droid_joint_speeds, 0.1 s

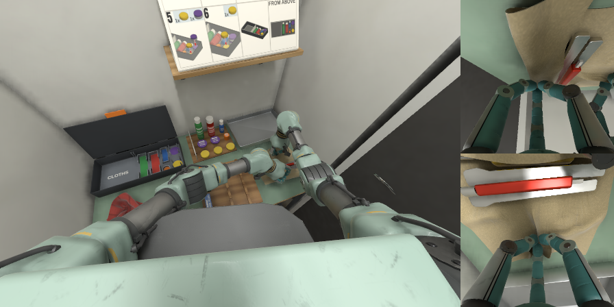R joints 39 14 -14 57 57 -114 -24, 572 -292 823, 0 0 -100, 42 91 0, 2, tips 0 -5 147, 7 7 147, -9 7 147. L joints 46 -14 -82 53 71 -48 -69, 432 -298 838, 8 -64 -77, 81 49 -32, 4, tips 0 10 146, 8 -5 146, -9 -5 147. Torso joints 508. Base. Head -5 55. Camera 99 -9 1532, 57 -5 -82, -9 -100 0

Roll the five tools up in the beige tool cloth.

[-0.06, 0.03, 0.20, 0.32, 0.34, -0.50, 0.18, 0.82, 0.000, 0.000, 0.000, 0.000, 0.000, 0.000, 0.000, 0.000, 0.000, 0.00, 0.00, 0.00, 0.00, 0.00, 0.00, 0.00, 0.97, 0.000, 0.000, 0.000, 0.000, 0.000, 0.000, 0.000, 0.000, 0.000, 0.000, 0.000, 0.000, 0.00, 0.00, 0.00]
